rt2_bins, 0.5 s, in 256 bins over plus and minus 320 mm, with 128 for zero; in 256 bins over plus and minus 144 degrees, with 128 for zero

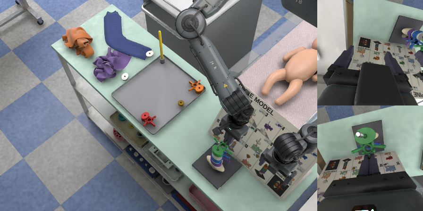R 387 -26 182, 16 -1 -99, -1 -100 1, 6. L 387 182 236, 0 0 -100, 0 -100 0, 94. Base. Camera 949 312 1504, -31 -42 -85, -73 68 -7

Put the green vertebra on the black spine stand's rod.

0 128 128 120 128 128 128 204 128 128 128 128 128 128 0 128 128 128
